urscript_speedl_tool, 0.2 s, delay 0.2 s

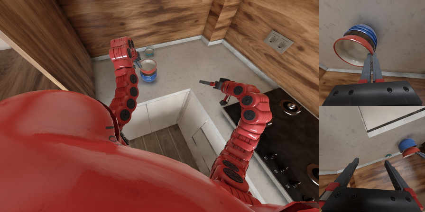R 296 522 473, -32 59 74, -93 -36 -10, 80. L -143 542 653, 14 90 41, -96 22 -16, 3. Camera 683, 0 86 51, 100 0 0

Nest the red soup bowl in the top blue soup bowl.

speedl(in_tool([0.000, 0.000, 0.000, 0.00, 0.00, 0.00]), a=5) # right
rq_move(0) # right
speedl(in_tool([0.012, 0.008, 0.028, 0.00, 0.00, 0.00]), a=5) # left
rq_move(254) # left
